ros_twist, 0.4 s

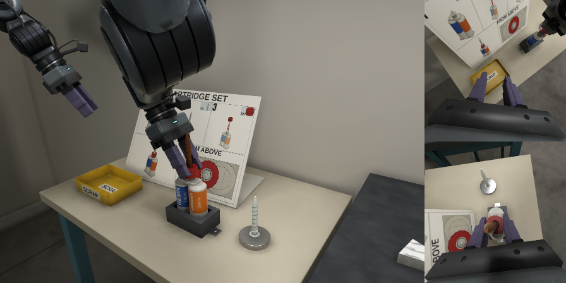R 412 13 945, 4 -50 -87, -100 -9 0, 34. L 371 329 1051, 35 -35 -87, -70 -71 0, 36. Base. Camera -12 -398 1234, 73 59 -36, 62 -79 -4

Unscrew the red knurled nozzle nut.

right_twist: {linear: {x: 0.003, y: 0.000, z: -0.002}, angular: {x: 0.00, y: 0.01, z: 0.99}}
right_gripper: {position: 0.000}
left_twist: {linear: {x: 0.000, y: 0.000, z: 0.000}, angular: {x: 0.00, y: 0.00, z: 0.00}}
left_gripper: {position: 0.036}
cmd_vel: {linear: {x: 0.000, y: 0.000}, angular: {z: 0.000}}
